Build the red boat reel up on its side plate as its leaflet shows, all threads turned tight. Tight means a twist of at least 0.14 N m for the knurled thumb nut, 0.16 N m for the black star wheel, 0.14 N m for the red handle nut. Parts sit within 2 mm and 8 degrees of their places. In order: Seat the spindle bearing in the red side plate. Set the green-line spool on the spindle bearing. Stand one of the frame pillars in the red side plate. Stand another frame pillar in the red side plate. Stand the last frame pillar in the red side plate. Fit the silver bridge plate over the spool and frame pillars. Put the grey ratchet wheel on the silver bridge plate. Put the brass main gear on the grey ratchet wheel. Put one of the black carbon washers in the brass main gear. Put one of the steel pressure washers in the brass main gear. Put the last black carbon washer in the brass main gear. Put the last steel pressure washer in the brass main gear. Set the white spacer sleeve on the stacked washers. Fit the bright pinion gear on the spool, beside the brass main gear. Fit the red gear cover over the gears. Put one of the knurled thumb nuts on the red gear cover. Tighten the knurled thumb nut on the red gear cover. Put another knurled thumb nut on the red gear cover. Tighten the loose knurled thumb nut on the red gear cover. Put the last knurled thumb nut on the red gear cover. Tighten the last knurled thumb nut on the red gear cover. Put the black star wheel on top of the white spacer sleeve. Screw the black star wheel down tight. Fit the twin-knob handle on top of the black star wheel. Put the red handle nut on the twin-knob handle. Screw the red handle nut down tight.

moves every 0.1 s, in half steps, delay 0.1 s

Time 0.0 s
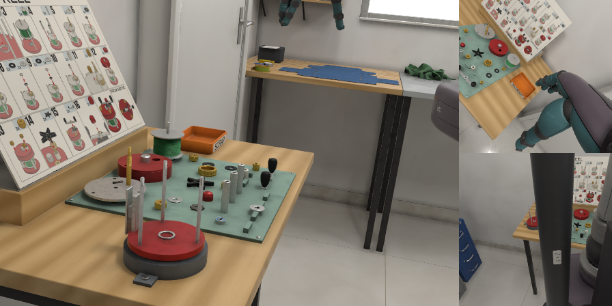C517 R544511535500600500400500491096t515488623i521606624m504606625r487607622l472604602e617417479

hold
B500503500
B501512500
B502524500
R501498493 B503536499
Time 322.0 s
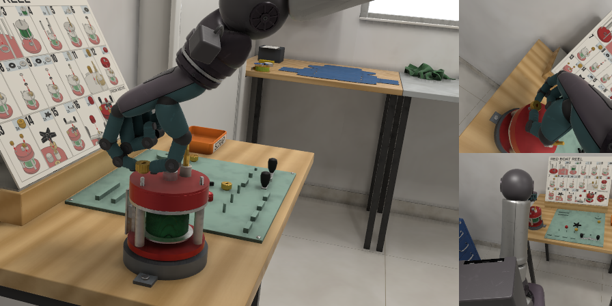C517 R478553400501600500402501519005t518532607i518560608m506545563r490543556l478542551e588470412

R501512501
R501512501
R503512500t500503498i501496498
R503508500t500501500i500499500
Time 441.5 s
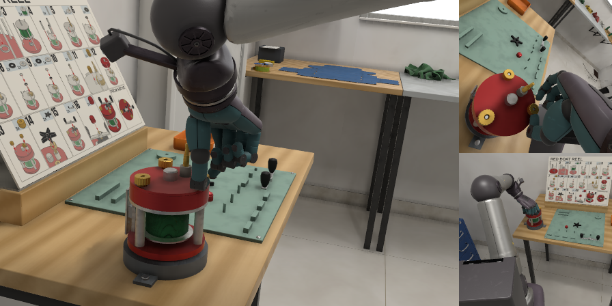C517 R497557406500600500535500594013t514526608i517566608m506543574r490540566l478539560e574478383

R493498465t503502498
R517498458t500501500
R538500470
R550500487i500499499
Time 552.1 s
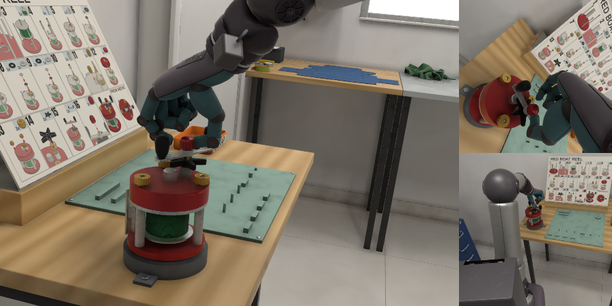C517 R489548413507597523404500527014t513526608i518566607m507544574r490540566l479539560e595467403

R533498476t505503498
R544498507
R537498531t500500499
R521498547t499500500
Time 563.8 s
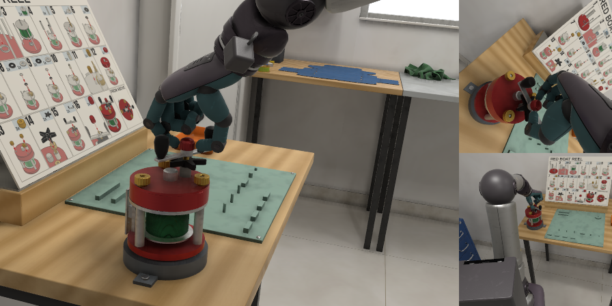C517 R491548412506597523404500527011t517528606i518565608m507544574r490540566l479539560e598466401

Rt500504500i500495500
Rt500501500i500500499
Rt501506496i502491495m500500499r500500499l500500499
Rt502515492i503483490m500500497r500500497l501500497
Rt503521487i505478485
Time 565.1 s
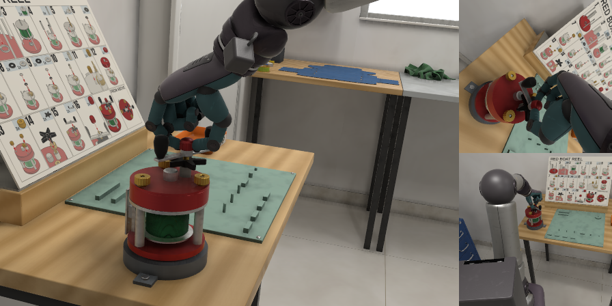C517 R491548412507597524403500526004t517534606i518561608m507544566r490540559l479539553e598466401

R503498500500528500500
R503498500500540500500m500501498r499501499l500501499
R503498500500546500500
R503498500501550501500
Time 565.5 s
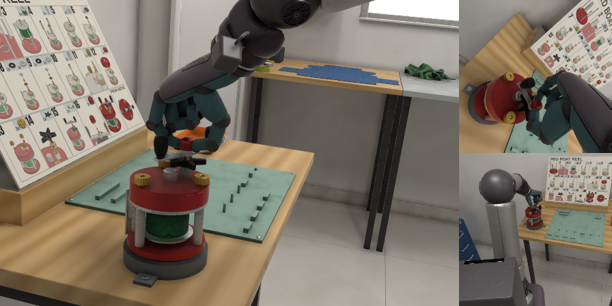C517 R491548412509597523407501536004t517534606i518561608m507544564r490541557l479540552e596466400

R503498500501550501500r500501499l500501499
R503500500501550501500
R501500501500550500500
R501500501500550500500
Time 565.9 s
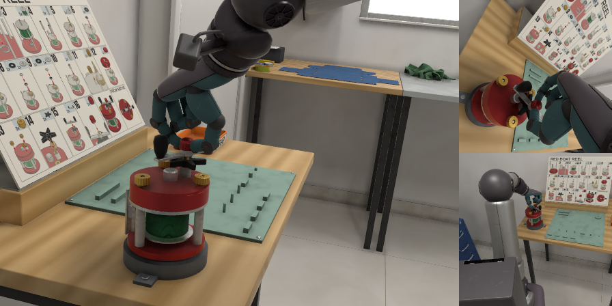C517 R491548412515597520419500559005t517534606i518561608m507545563r490542556l478542551e591468398

R501500501500550500500
R503500500500548500500
R503500500500548500500
R503500500500548500500
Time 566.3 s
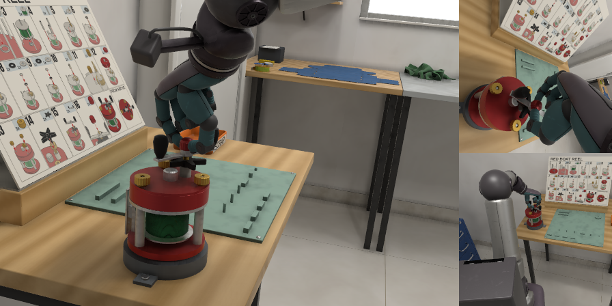C517 R491548412519597515437500578005t517533606i518561608m507545563r490542556l478542551e585471395

R503498500500548500500e458522494
R503498500500536500500
hold
hold
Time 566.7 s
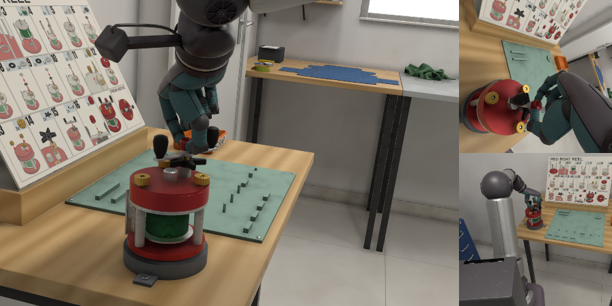C517 R491548411522597510458500591005t517533606i518561608m507545563r490542556l478542551e579474394

hold
hold
hold
Rt503512494i502487493
Rt500500499i500499500
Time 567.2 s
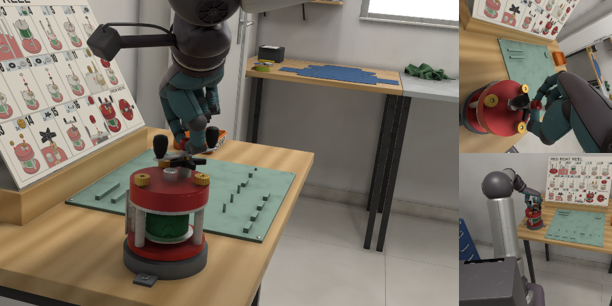C517 R491548411523597509462500592005t517534606i519561608m507545563r490542556l478542551e578474394

Rt500498500i500502500
Rt500495500i500504500
Rt500495501i500504499
Rt500497500i500503500
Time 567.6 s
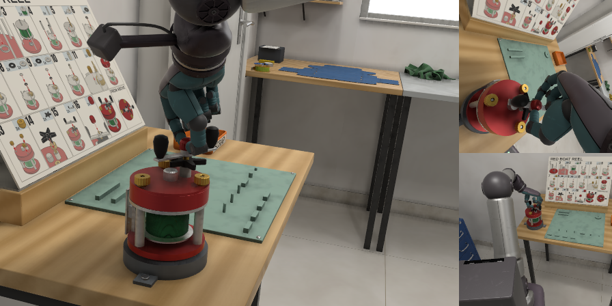C517 R492548411523597509462500592009t517530606i518564609m507545563r490542556l478542551e578474394

Ri499502500m500499503r500499502l500499501
Rm500499507r500497503l500500503
R501500504500492500500m500498507r500499506l501498504
R503500503500478500500m500499507r500499504l501498506
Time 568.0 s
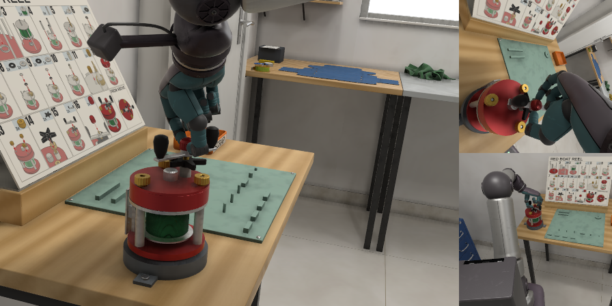C517 R491548411523597509462500592012t517528606i518567608m507544567r490540558l478541553e578474394

R503498503500464500500t501500500m500500505r500500503
R501498501500456500500r500500502l500499504
R501498501500454500500i500499499r500500502l500500502
R501498501499452501500r500500502
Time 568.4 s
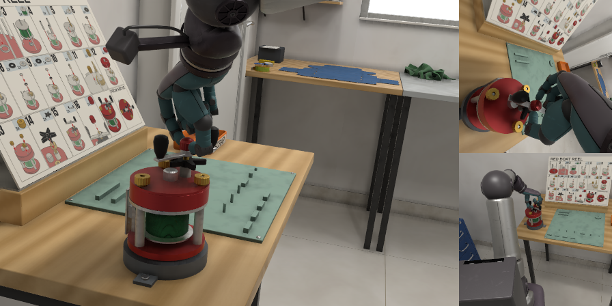C517 R491548412521597513446500584012t517528606i517567608m507543573r490540563l479539558e581472395

R501498501499452501500m500500501r500500502
R501498501499450501500r500500502
R501498501500450500500
R501498501500450500500
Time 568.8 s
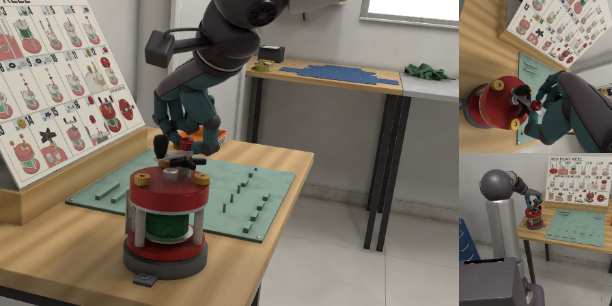C517 R491548412517597518426500568012t518528606i517566607m507543574r490540565l479539559e588469397

R501498501500452500500
R501500501499452501500
R501498501500452503500
R501498501500452503500
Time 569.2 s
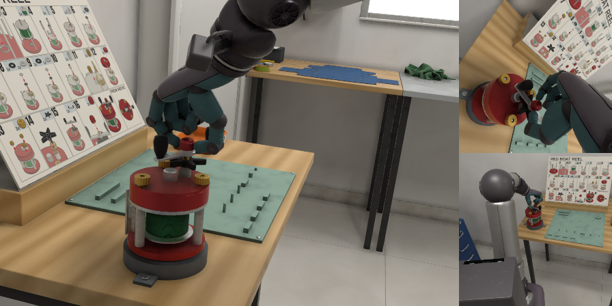C517 R491548412512597521411501546011t518528606i517566607m507543574r490540566l479539559e593467400

R506498506501460501500
R513498513500472500500
R510498521
R497500528
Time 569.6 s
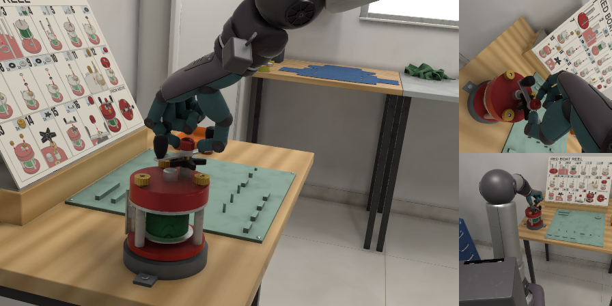C517 R491548413507597524404500527011t518528606i517566607m507543574r490540566l479539559e598466401

R480500520
R470498498
R473498476
R486498458
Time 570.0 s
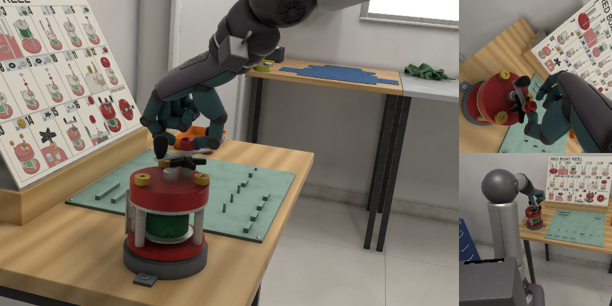C517 R489548415507597524403501526012t517527607i517566607m507543574r490540566l479539559e596466402

R503498452
R520498455t504503498
R531498475t505504497
R544500507
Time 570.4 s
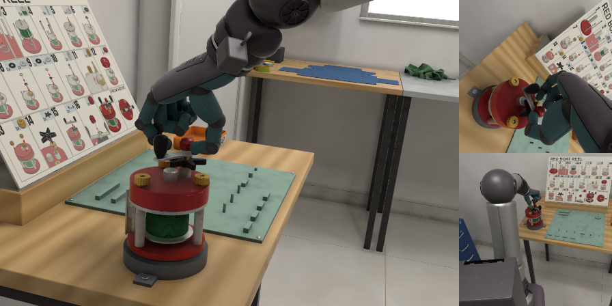C517 R489548409506597524403500525012t517528607i517566607m507543574r490540566l479539559e596466401

R537498531t500499500
R521498547t499499500
R504500555t499499501
R486502548i500493499
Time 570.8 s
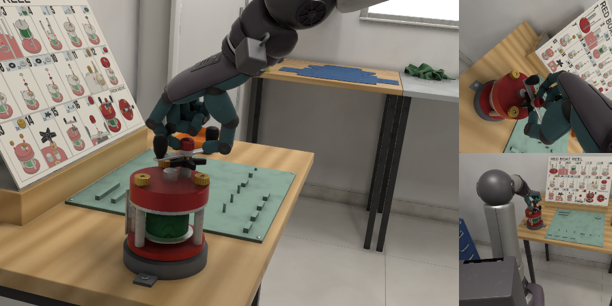C517 R493548412506597524403500525014t518528606i517571609m507543574r490540566l479539559e600465401

R469500520i500493499
R459500493i500498500
R466498472i500501500
R485498456
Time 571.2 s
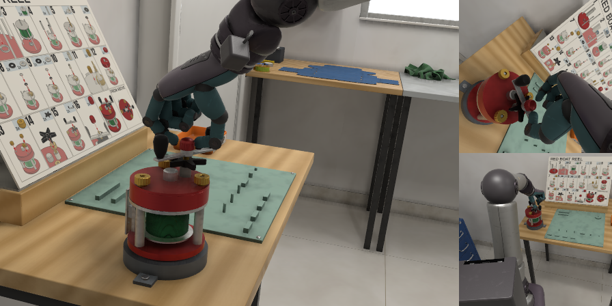C517 R489548415507597524403501526011t517527607i518564608m507543574r490540566l479539559e597466402

R503498452t502502499
R519498456
R531498475t506504497
R544500507t502502499
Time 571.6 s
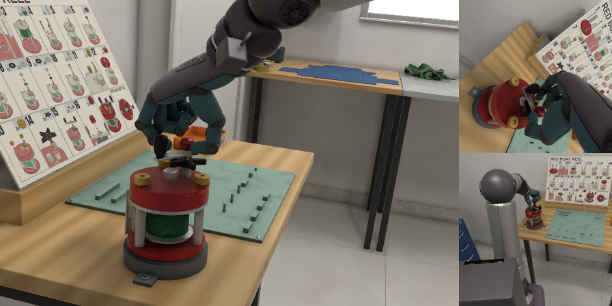C517 R489548409506597524403500525012t517528607i517566608m507543574r490540566l479539559e596467401

R537498531t500501500
R521498547t499499500
R504500555i500496499
R486500548i500493498
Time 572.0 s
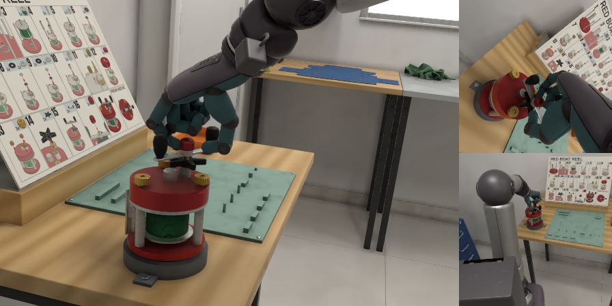C517 R493548412506597524403500525014t518529606i517571609m507543574r490540566l479539559e600465401

R469500520i500494498
R459500496i500498500
R466500472i500501500
R485498456
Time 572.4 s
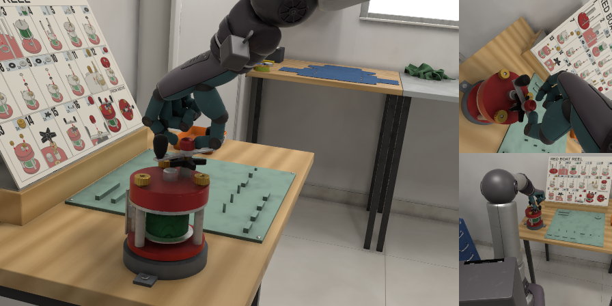C517 R489548415507597524403501526012t517527606i518564607m507543574r490540566l479539559e597466402

R503498455i500501500
R517498460t504503499
R524498482t505504498
R528498511t501502499
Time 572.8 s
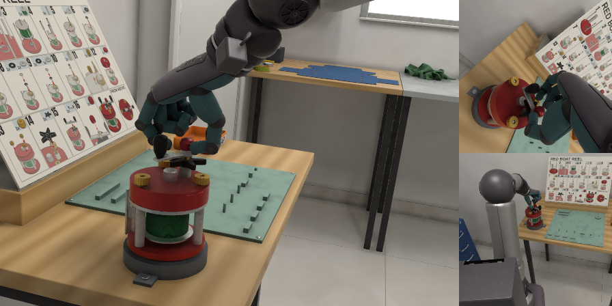C517 R489548409506597524403500525012t517528607i518566608m507543574r490540566l479539559e596466401

R520496523t499500500
R506498523t499499500
R496500516
hold
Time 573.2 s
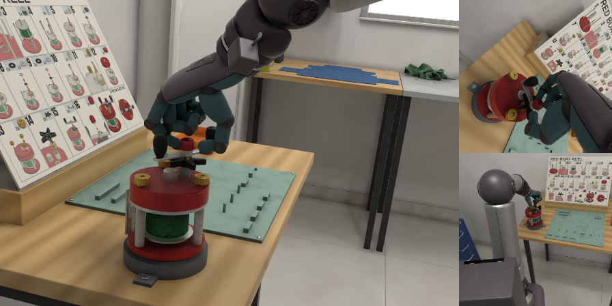C517 R491548412506597524403500526012t517528606i517567608m507543574r490540566l479539559e598466401

Ri500499500
hold
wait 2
R503500500499502501500t500505500i500495500
hold
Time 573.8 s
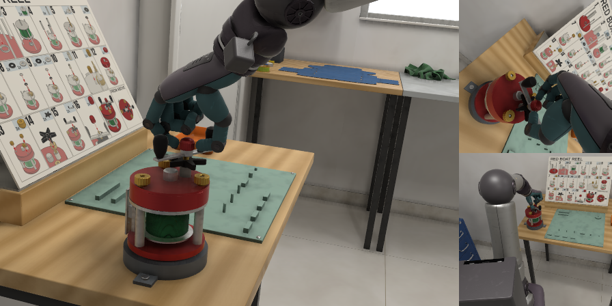C517 R491548412507597524403500526011t517528606i518565608m507543574r490540566l479539559e598466401

Ri500495500
Ri500500499
Rt501505497i502491496m500500499r500501499l500500499
Rt502514492i504483490m500500497r500500497l500500497
Rt503520487i505477485l501500497
Ri505479486m500500497r500500497
